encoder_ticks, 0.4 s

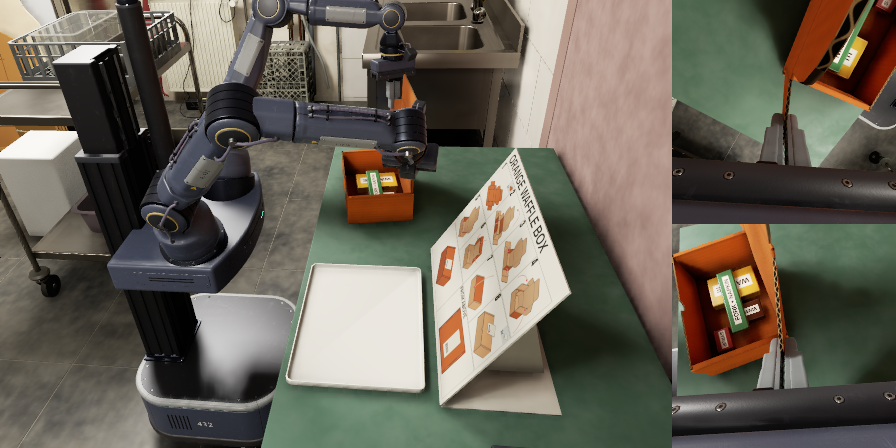R joints 5 38 15 69 13 67 -80, 582 -80 168, 8 67 -74, 99 -13 -2, 2. L joints -5 27 -3 68 -13 84 -60, 534 245 195, 3 -10 -99, -90 -44 1, 2. Torso joints 379. Base. Camera 546 -1113 744, -11 81 -57, 99 11 -4
2101,2480,2222,2832,2200,2813,1134,2,1987,2357,2019,2818,1895,3005,1370,2,379,0,0,2048

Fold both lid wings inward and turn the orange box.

2031,2471,2195,2876,2190,2682,1252,0,1919,2247,1951,2981,1881,2923,1767,0,379,0,0,2048
